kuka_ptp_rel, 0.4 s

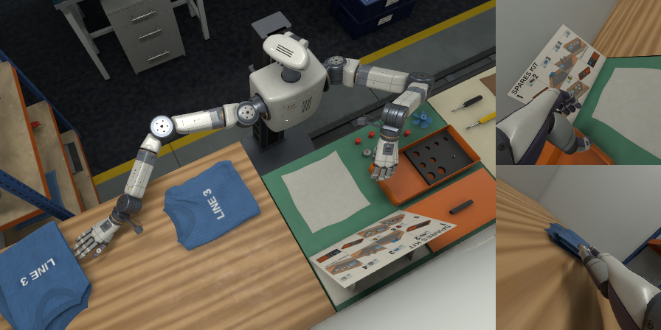R joints 65 110 -86 64 42 -31 74, 233 -973 799, 9 -47 -88, 19 -86 47, 29, tips 56 104 74, 27 144 97, 5 151 105, -18 145 98, -40 122 85. L joints 105 34 -69 99 88 -85 31, 533 65 987, 1 0 -100, -81 59 -1, 60, tips 15 -9 124, 21 -84 126, 4 -84 125, -12 -84 122, -27 -87 110. Torso joints 450. Base. Camera 808 -565 2201, -39 17 -91, 48 87 -4

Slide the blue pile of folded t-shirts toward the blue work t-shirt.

R: PTP_REL {A1 3.72, A2 2.50, A3 -5.13, A4 2.37, A5 -4.67, A6 0.58, A7 4.96}
R: GRIP(28.8)
L: PTP_REL {A1 -0.05, A2 0.01, A3 -0.02, A4 0.02, A5 -0.03, A6 0.04, A7 -0.01}
L: GRIP(60.0)
